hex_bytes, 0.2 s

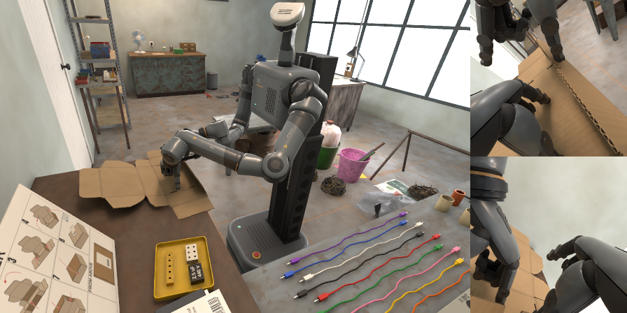R -242 519 929, -56 82 -9, -81 -57 -13, 67, tips 18 -9 123, 29 105 124, 6 44 75, -13 40 67. L -236 600 838, -1 100 0, 50 1 -87, 70, tips 17 12 122, 29 -105 124, 6 -44 75, -13 -40 67. Base. Camera 614, 2 49 87, 100 -4 0

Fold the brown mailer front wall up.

7906D96FC7F481D7C949F7FB7E48018008008008008008008008008008008008008008008003DE800800800800800800800800800800800800800800800
